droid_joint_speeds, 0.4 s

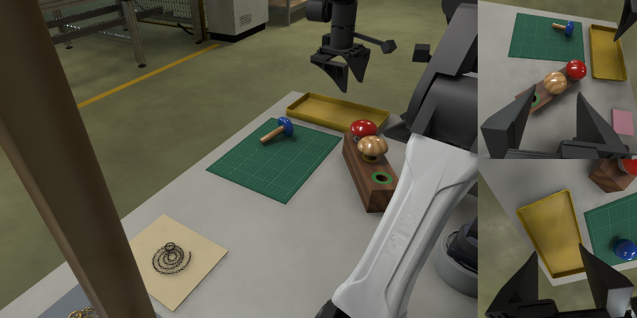R joints 1 26 73 82 91 2, 396 -296 120, -2 -2 -100, 1 100 -2, 75. L joints 91 33 71 78 132 -86, 199 -110 154, 67 2 -74, 3 -100 0, 75. Camera 3 478 485, 60 -54 -58, -70 -71 -6

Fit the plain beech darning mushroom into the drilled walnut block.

[0.00, 0.00, 0.00, 0.00, 0.00, 0.00, 0.00, 0.03, 0.00, -0.15, 0.16, 0.00, 0.03, 0.00]
